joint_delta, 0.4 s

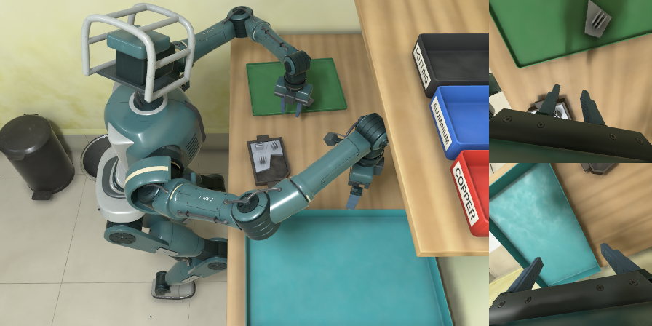R joints 124 35 -105 64 -67 107 -131, 531 -269 259, 0 0 -100, 35 94 0, 110. L joints 94 36 -83 101 96 -99 -52, 450 132 87, -1 0 -100, 89 -46 -1, 40. Torso joints 253. Base. Camera 210 -811 1183, 5 56 -82, 100 -9 0

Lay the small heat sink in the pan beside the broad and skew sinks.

R500499500499500501499500 L495558481374467511131500 B500500500
